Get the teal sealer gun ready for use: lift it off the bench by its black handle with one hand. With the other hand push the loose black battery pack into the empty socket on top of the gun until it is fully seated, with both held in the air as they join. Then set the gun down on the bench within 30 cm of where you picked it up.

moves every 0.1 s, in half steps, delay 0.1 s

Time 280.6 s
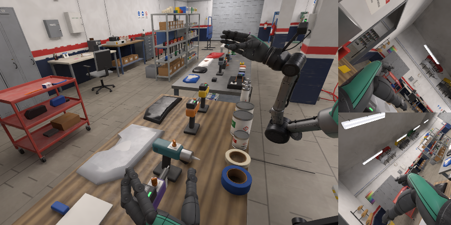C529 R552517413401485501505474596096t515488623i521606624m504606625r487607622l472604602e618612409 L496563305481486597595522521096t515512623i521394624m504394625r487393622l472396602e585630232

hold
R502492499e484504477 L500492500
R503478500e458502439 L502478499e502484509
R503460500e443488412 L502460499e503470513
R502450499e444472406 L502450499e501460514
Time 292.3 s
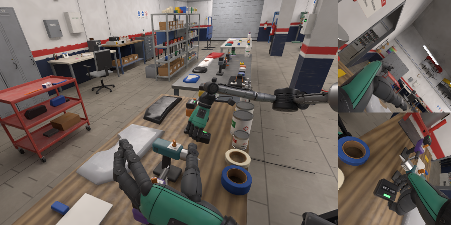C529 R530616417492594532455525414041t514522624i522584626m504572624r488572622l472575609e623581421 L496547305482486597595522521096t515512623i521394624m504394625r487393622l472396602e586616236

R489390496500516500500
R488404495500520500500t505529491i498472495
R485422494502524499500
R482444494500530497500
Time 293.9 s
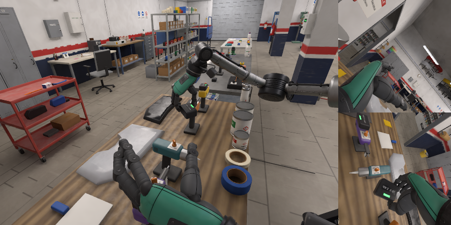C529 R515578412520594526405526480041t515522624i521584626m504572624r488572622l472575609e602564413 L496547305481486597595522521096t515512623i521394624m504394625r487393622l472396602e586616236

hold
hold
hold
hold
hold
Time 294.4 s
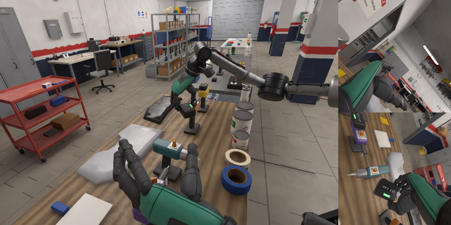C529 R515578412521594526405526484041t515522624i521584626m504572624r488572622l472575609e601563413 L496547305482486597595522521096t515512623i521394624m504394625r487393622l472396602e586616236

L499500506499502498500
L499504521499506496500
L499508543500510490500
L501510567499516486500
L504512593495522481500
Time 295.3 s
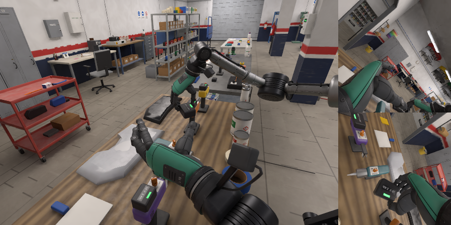C529 R515578412521594526405526484041t515522624i521584626m504572624r488572622l472575609e601563413 L499551333501494600600503499096t515512623i521394624m504394625r487393622l472396602e575613248

L565522664464530475500e428452570
Rt502529491m501499500 L577526659455524480500e430442576
L582530647447518486500e433430576
L581536627444510495500e439420574
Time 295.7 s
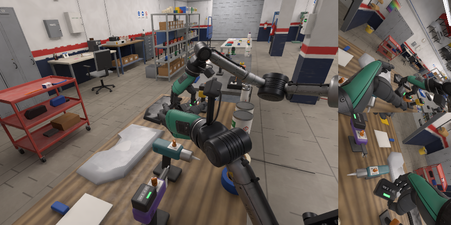C529 R515578412521594526405526484041t515522624i521584626m504572624r488572622l472575609e601563413 L512557366523516596597484480096t515512623i521394624m504394625r487393622l472396602e561604263

R502496499498500501500 L571542602442500501500e445414569
L556542578440488508500e452410565
L538538552443480516500e463408562
L519530529449474524500e472410554
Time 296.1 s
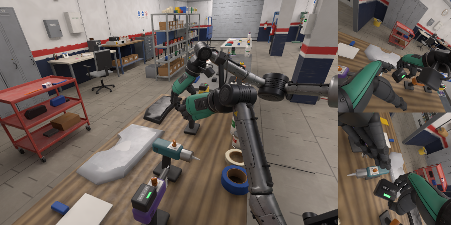C529 R515578412521595525405525484041t514522624i521584626m504572624r488572622l472575609e602564413 L527567388524553581596476487096t515512623i521394624m504394625r487393622l472396602e549587277

L502520512456470528500e480414545
L489508499463468531500e487420541
L481496490470468530500e494430534
Rt505528491 L479490487477470529500e497440528
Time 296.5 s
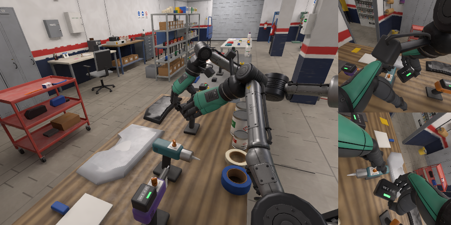C529 R515578412521595525405525484041t514522624i521584626m504572624r488572622l472575609e602563413 L527573391500576564599492510096t515512623i521394624m504394625r487393622l472396602e545570287

L480486485485476526500e499454521
L485488489490482519500e500468513
L491490492493488511500e502476512
hold
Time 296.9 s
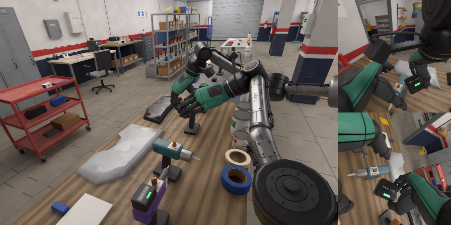C529 R515578412521595525405525484041t515522624i521585626m504572624r488572622l472575609e602563413 L521570388471582549594515530096t515512623i521394624m504394625r487393622l472396602e545560291

L502498499498500501500
hold
hold
hold
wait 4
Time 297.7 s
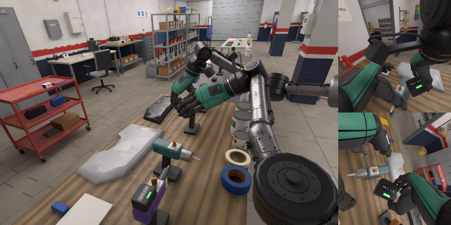C529 R515578412521595525405525484041t515522624i521585626m504572624r488572622l472575609e602563413 L521570387468582547593517532096t515512623i521394624m504394625r487393622l472396602e545559291

R499494498500504500500 L500502500503504500500t500495501i500505501m500505500r500505500l500503502
R499492498500510503500 L497506503507510502500t500490501i500510501m500511500r500511500l500508504
R502494496502516506500 L491514505513518503500t500489501i500512501m500512500r500512500l500509505
R508498494504524507500 L485522507515524503500t500488500i500512500m500512500r500512500l500508504
R511500491504528507500 L484526508518528503500t500495501i500502500m500501500r500506500
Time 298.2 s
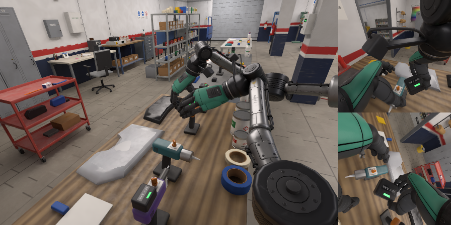C529 R515577411520595525403523490041t515522624i521585626m504572624r488572622l472575609e602564413 L520571388471580553595517527084t515503624i521404626m504404625r488403622l472403606e543561288

R511500491502532509500 L485526510519530505500t500484500i500507500m500504500r500505500l501505502
R514500491502532509500t502528491i498471494 L485526510521532506500t500497500i500502500m500503500l501502501
R514500491505532509500e508504506 L485526513519530505500t500490500i500506500l500502501
R511500491504530507500 L490524516515524503500t500505500i500499500
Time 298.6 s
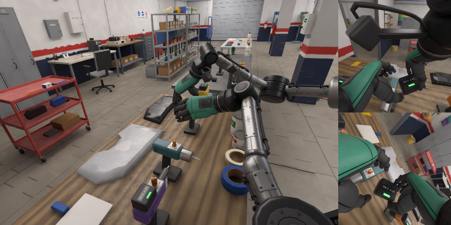C529 R517578410520596522402517511041t515522624i521585626m504572624r488572622l472575609e604567414 L517577391481571568598518508064t515490625i521412626m504410625r488411622l473409608e541568278

R509500492502528506500 L497522521511516501500
R508498494501520504500 L502520524507508502500e504508505
R506498495501512504500 L504516527
R503498497501506502500 L505510522
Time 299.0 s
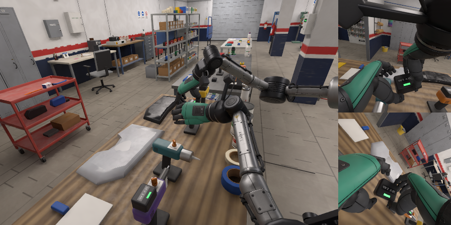C529 R519578408519596521406512530041t514522624i521585626m504572624r488572622l472575609e605567414 L516582395490565575598519497067t515494625i521412626m504411625r488411622l472409609e541572275

L507506515
L502504506
hold
Rt504528492m502499501
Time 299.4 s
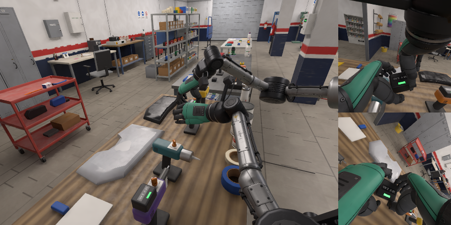C529 R519578408519596521406511533041t514522624i521585626m504572624r488572622l472575609e604567414 L517584399489565575598519497068t515494625i521412626m504411625r488411622l472409609e542572278

R502498499 L502498499
Li500502500m500503500r500503500l500503500
L501496502t500498500i500504500m500505500r500505500l500505500
L501494504t500495500i500506500m500507500r500507500l500506500
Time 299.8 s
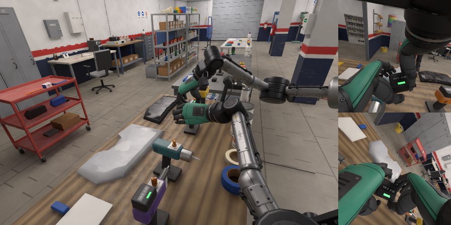C529 R519578408519596521406512533041t515522624i521584626m504572625r488572622l472575609e605567414 L517584399489565575598519497068t515494625i521412626m504412625r488412622l472411609e542572278

Lt500491500i500511500m500511500r500511500l500509500
Lt500491500i500511500m500512500r500512500l500513500
Lt500491500i500512500m500512500r500512500l500512500
Lt500496499i500502499m500501499r500501500l500503500
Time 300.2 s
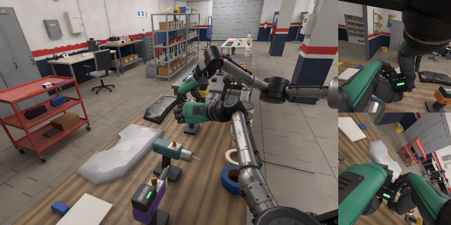C529 R519579408519596521406512533041t515522624i521584626m504572625r488572622l472575609e605568414 L517583400489565575598519497050t515488625i521422626m504422626r487423622l472422609e542572278

Lt500482497i500507498m500502498r500502499
Lt501468493i500512497m500505498r500504499
Lt502466492i499516497m500508498r501505499
Lt502465491i499520496m500512498l500501500
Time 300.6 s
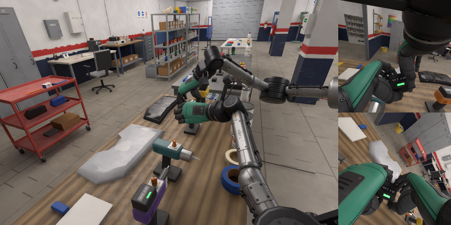C529 R519578408519596521406512533041t514522624i521584625m504572625r488572622l472575609e605567414 L517583400489565575598519497048t515486624i521423625m504423625r487424622l472425609e542572278

Ll500504500
Lm501512497
Lt502465490
hold
Rt503522494i498479497m501500500
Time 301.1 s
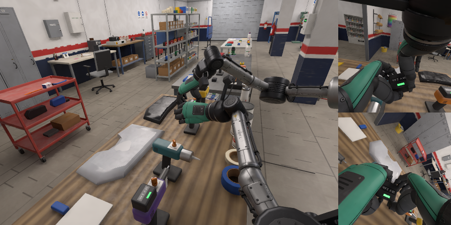C529 R519578408519596521406511533041t514522624i521584625m504572625r488572622l472575609e605567414 L517583400489565575598519497047t516485624i521424625m504424625r488424622l472429609e542572278

Rt501508499i499493500m501500500
Rt500499500i500501500m500501500r500501500l500501500
Rt500499500i500501500m500501500r500502500l500502500
Rt500498500i500501500m500502500r500503500l500503500
R502500499t500498500i500502500m500503500r500503500l500503500
Rt500493500i500505500m500509500r500507500l500507500
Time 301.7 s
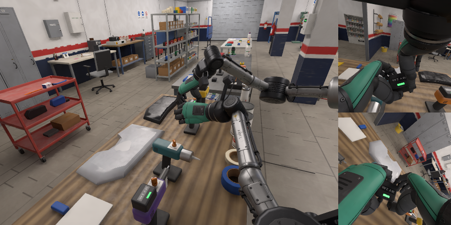C529 R519578408519596521406511533046t514519624i522587626m504573625r488575622l472577609e605567414 L517583399489565575598519497047t516485624i521424625m504424625r488424622l472429609e543572278

Rt500489500i499510500m500514500r500511500l500510500
Ri499506500m500514500
Rt501495500i500501500m500506500
R500498500i500496500m499500500
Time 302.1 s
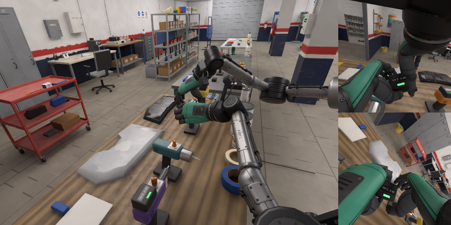C529 R519578408519596521406511533067t514509624i521595626m504588625r488585622l472587609e605568414 L517583400489565575598519497047t516486624i521424625m504424625r488424622l472429609e543572278

R502494506i500496500m500497500
R506490516t500495500i500501500m500503500r500505500l500505499
R512480534t500493500i500504500m500506500r500507500l500506498
R517472549i500502500l500505499
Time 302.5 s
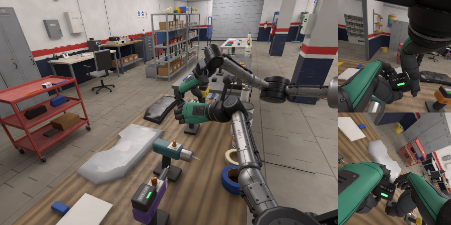C529 R520577410519596521406512533069t515506624i521593626m504588625r488589622l472591608e605567415 L517583400489565575598519497047t516486624i521424625m504424625r488424622l472429609e543572278

R520468559498500501500i500499500l500501500
R520472562495500504500l500501500
R511488551489502509500
R501512530482502512500
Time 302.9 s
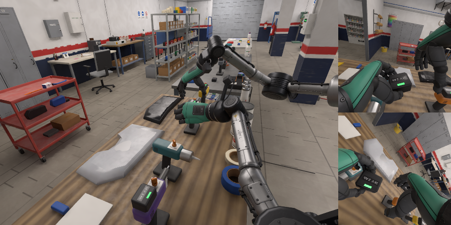C529 R523571422517597518406510533076t515502624i521593626m504592625r488593622l472594608e609565419 L517583400489565575598519497047t516486624i521424625m504424625r488424622l472429609e543572278

R490538510474502516500
R485554497471504519500
R482562491470504520500 Lt501465491r500505499
R481562490468502521500
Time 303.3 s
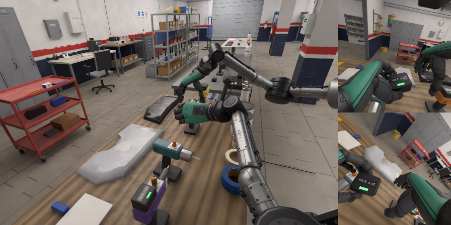C529 R520580423506600500406505533076t515501624i521593626m504592625r488593622l472594607e614570420 L517583400489565575598519497047t516486624i521424625m504424625r488424622l472429609e543572278

R482562491468502521500
R482562491468504521500
R483564488468504521500
R483564488468502521500e531542490
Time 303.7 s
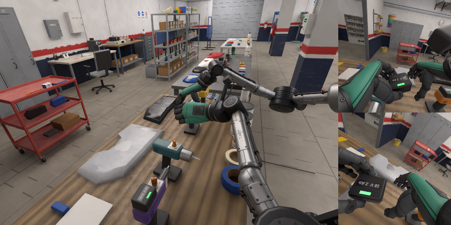C529 R516593421491597478406499534076t515501624i521593626m504592625r488593622l472594607e620580419 L517583400489565575598519497047t515486624i521424625m504424625r487424622l472429609e543572278

R481564490468502521500
R481562492468504521500
R481566490467504522500
R481566490467504522500
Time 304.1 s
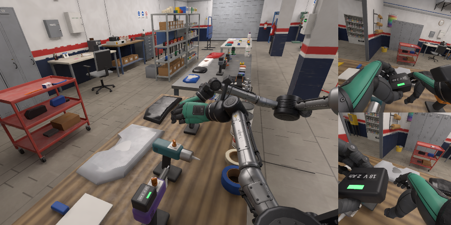C529 R511606418477587457407493537076t515501624i521593626m504592625r488593622l472594607e625589416 L517583400489565575598519497047t515486624i521424625m504424625r487424622l472429609e543572278

R481566490468504521500
R480564488468502521500
R480566488468502521500
R480566488468504521500
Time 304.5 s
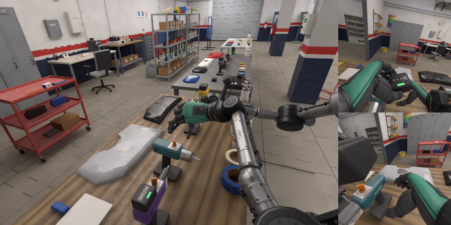C529 R506619415464570438409488540076t515501624i521593626m504592625r488593622l472594607e626598410 L517583400489565575598519497047t515486624i521424625m504424625r487424622l472429609e543572278

R481562490470504520500
R482556491473504517500
R488542492480502514500
R492528494486502509500
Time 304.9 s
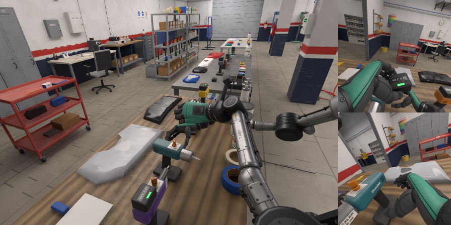C529 R502631413454551427412486545076t515501624i521593626m504592625r488593622l472594607e621603401 L517583400489565575598519497047t515486624i521424625m504424625r487424622l472429609e543572278

R496512498494502505500
hold
hold
hold
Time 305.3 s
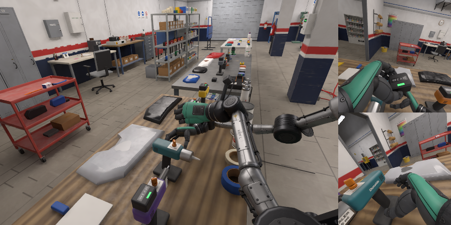C529 R501634412452546425413485546076t515501624i521593626m504592625r488593622l472594607e618603398 L517583400489565575598519497047t515486624i521424625m504424625r487424622l472429609e543572278

hold
hold
R502498499
hold
R502498499
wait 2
R495502491t500504500i500499499m500497500r500498500l500498501
R488508479500498500500t500506500i500497499m500495500r500495500l500496502
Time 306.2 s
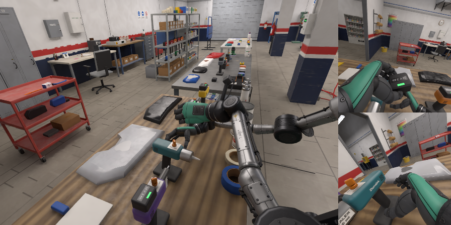C529 R501634412452546425413485546076t515502624i521593626m504592625r488593622l472594608e618604398 L517583400489565575598519497047t515486624i521424625m504424625r487424622l472429609e543572278

R478516464i500496500m500495500
R471520452500498500500m500499500r500496500l500497501
R467522447t500510500i500493501m500497500
R467518450t500502500i500498500m500499500
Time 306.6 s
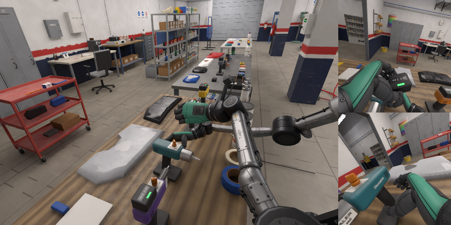C529 R496637404454546424412485545066t515507624i521589626m504588625r488588622l472589609e615603394 L517583400489565575598519497047t515486624i521424625m504424625r487424622l472429609e543572278

R472516456t500498500i500499500
R477512462t500495500
R484508471
R490506482
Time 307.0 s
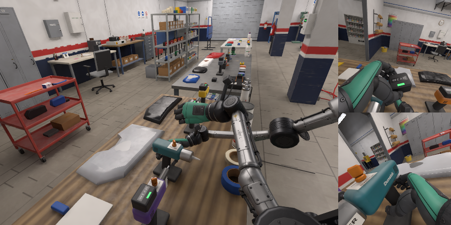C529 R491641395454546424412485545064t515508624i521586626m504586625r488587622l472589609e609602390 L517583400489565575598519497047t515486624i521424625m504424625r487424622l472429609e543572278

R495502491
hold
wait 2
Rt500506500i500495500m500494500r500495500l500495500
Rt500511500i500490500m500489500r500489500l500489500
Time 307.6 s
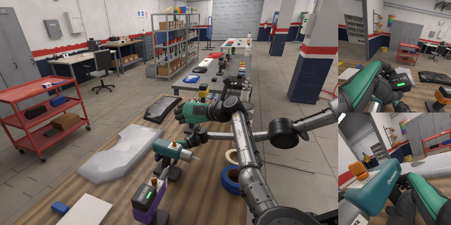C529 R490641394453546424412485545064t515507624i521586626m504586625r488587622l472589609e608602388 L517583400489565575598519497047t515486624i521424625m504424625r487424622l472429609e543572278

Rt500512500i500489500m500488500r500488500l500489500
Rt500511500i500488500m500488500r500488500l500490500
Rt500510500i500487500m500488500r500488500l500489500
Rt500497500i500487500m500488500r500488500l500489500
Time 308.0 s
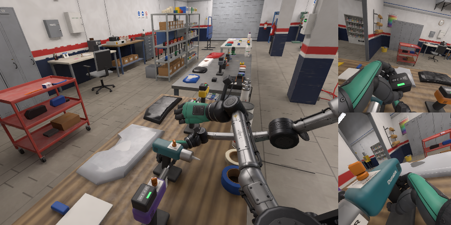C529 R490641394454546424412485545043t515517624i521576626m504575625r488576622l472578609e608602388 L517583400489565575598519497047t515486624i521424625m504424625r487424622l472429609e543572278

Rt500500499i500490500r500491500l500492500
Rt501514497i500495498m500499498r500498499l500497500
Rt502530492i499492496m500498497r500498499
Rt503539488i499488495m501496497r500497499
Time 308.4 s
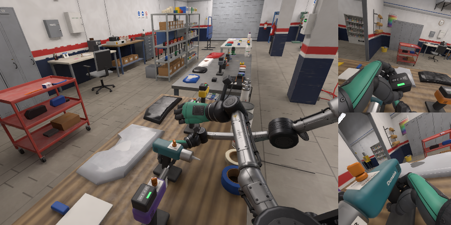C529 R489641394453546424412485545034t515516624i521565626m504566626r488565622l472565610e608602388 L516583400489565575598519497047t515486624i521424625m504424625r487424622l472429609e543572278

R501496502t503536489i499486495m501494498r500496499l500499499 L503496500
R498490501i499483494m501490497r501494498l501496499 L501496502499498498500
R503480503499502498500t503535489m500490497 L501496504497494497500
R508468504499506498500l501498500 L504494505496490498500
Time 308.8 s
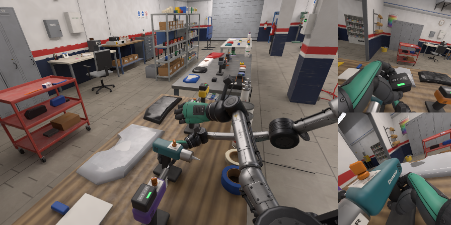C529 R490641394454547425412485545032t515521624i521566625m504568625r487567622l472566609e608602388 L517583400489565575598519498047t515486624i521424625m504424625r487424622l472429609e543572279

R519460505500514500500t504536488i500485495r500495498l501498500 L508492504493486498500
R534460506502522499500e575536519 L511488507493484498500
R546462509500528497500e589536523 L509488508492480496500
R550464511500532497500 L510490510491478495500
